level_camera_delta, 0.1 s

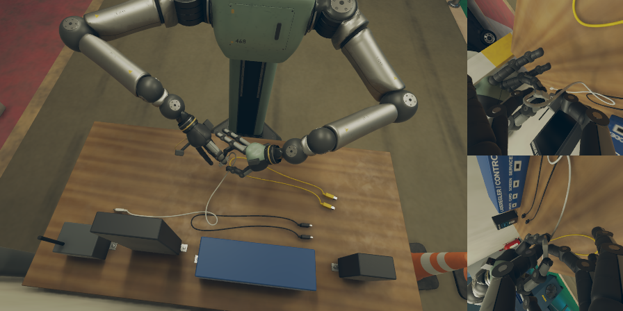R -22 764 385, 64 61 -46, -37 78 51, 3, tips 0 -11 145, 23 77 146, 0 10 146, -23 77 146. L 1 770 382, -84 53 11, 31 63 -71, 30, tips 0 25 145, 23 -102 129, 0 -23 147, -23 -102 129. Base. Camera 1724, 2 88 47, 100 -2 0

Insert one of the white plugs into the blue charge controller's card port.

R500499500500500500497t500509496i500500499m500479489r500500499 L504502499501497498486t500501500i500500500m500504499r500500500 B500500500
